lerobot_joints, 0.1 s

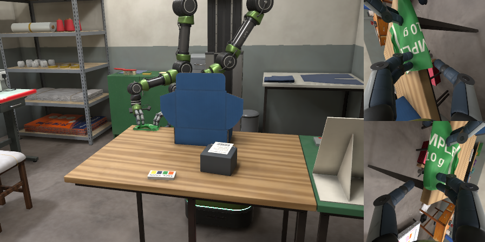R joints 45 -1 83 11 -79 -79, 445 -411 790, 66 41 -63, 54 33 78, 44, tips 0 -29 145, 12 32 147, -12 32 147. L joints -60 27 45 -6 -62 30, 446 -295 791, 66 -42 -63, -53 34 -78, 42, tips 0 28 145, 12 -31 146, -12 -31 147. Torso joints 708. Base. Camera 2037 257 1344, -92 -24 -30, -25 97 -2
{"right_j1.pos": 45.5, "right_j2.pos": -1.4, "right_j3.pos": 82.9, "right_j4.pos": 11.1, "right_j5.pos": -79.2, "right_j6.pos": -79.0, "right_grip.pos": 35, "right_thumb_x.pos": 0.0, "right_thumb_y.pos": -29.2, "right_thumb_z.pos": 145.3, "right_index_x.pos": 11.5, "right_index_y.pos": 31.5, "right_index_z.pos": 146.6, "right_middle_x.pos": -11.5, "right_middle_y.pos": 31.7, "right_middle_z.pos": 146.9, "left_j1.pos": -60.2, "left_j2.pos": 26.6, "left_j3.pos": 44.9, "left_j4.pos": -6.0, "left_j5.pos": -61.7, "left_j6.pos": 29.8, "left_grip.pos": 33, "left_thumb_x.pos": 0.0, "left_thumb_y.pos": 28.4, "left_thumb_z.pos": 145.4, "left_index_x.pos": 11.5, "left_index_y.pos": -30.7, "left_index_z.pos": 146.5, "left_middle_x.pos": -11.5, "left_middle_y.pos": -30.6, "left_middle_z.pos": 146.6, "t1.pos": 708.4, "forward.pos": 0.0, "left.pos": 0.0, "turn_left.pos": 0.0}

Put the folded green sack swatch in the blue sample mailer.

{"right_j1.pos": 48.4, "right_j2.pos": -2.1, "right_j3.pos": 82.5, "right_j4.pos": 17.8, "right_j5.pos": -77.8, "right_j6.pos": -83.3, "right_grip.pos": 27, "right_thumb_x.pos": 0.0, "right_thumb_y.pos": -25.5, "right_thumb_z.pos": 145.3, "right_index_x.pos": 11.5, "right_index_y.pos": 24.8, "right_index_z.pos": 146.6, "right_middle_x.pos": -11.5, "right_middle_y.pos": 24.7, "right_middle_z.pos": 146.9, "left_j1.pos": -61.4, "left_j2.pos": 23.4, "left_j3.pos": 48.8, "left_j4.pos": -10.1, "left_j5.pos": -57.0, "left_j6.pos": 33.1, "left_grip.pos": 27, "left_thumb_x.pos": 0.0, "left_thumb_y.pos": 23.9, "left_thumb_z.pos": 145.4, "left_index_x.pos": 11.5, "left_index_y.pos": -25.7, "left_index_z.pos": 146.5, "left_middle_x.pos": -11.5, "left_middle_y.pos": -25.6, "left_middle_z.pos": 146.6, "t1.pos": 708.4, "forward.pos": 0.2, "left.pos": 0.1, "turn_left.pos": 0.0}
